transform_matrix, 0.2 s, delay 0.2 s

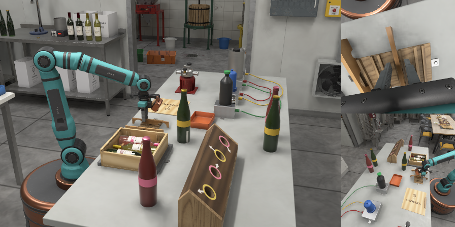R 477 151 47, 0 -1 -100, 0 100 -1, 31. Base. Camera 1142 -1710 938, -24 88 -40, 97 26 0
matrix: -1.000 0.001 -0.003 0.477 0.001 1.000 -0.006 0.151 0.003 -0.006 -1.000 0.047; gripper: 0.031
base: 0.000 0.000 0.000

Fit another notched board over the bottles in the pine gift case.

matrix: -1.000 0.001 0.001 0.477 0.001 1.000 -0.005 0.151 -0.001 -0.005 -1.000 0.035
